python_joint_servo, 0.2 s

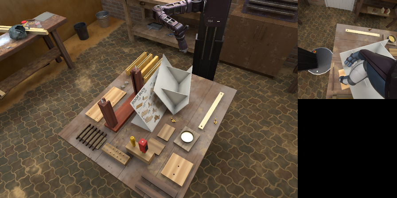R joints 91 65 -95 116 102 -80 14, 360 -210 327, -58 -16 -80, 59 59 -55, 36, tips 12 15 105, 20 64 105, 5 64 105, -8 34 55, -18 33 50. Torso joints 813. Base. Camera 1635 -96 1232, -60 -22 -77, -24 97 -8
arm.servo_j([1.592, 1.142, -1.660, 2.029, 1.781, -1.399, 0.245])
arm.gripper.move(0.036)
arm.move_thumb(0.012, 0.015, 0.105)
arm.move_index(0.020, 0.064, 0.105)
arm.move_middle(0.005, 0.064, 0.105)
arm.move_ring(-0.008, 0.034, 0.055)
arm.move_little(-0.018, 0.033, 0.050)
torso.move(0.813)
base.move(0.000, 0.000, 0.000)

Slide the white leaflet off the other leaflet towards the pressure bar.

arm.servo_j([1.590, 1.088, -1.610, 1.928, 1.843, -1.395, 0.039])
arm.move_middle(0.005, 0.064, 0.106)
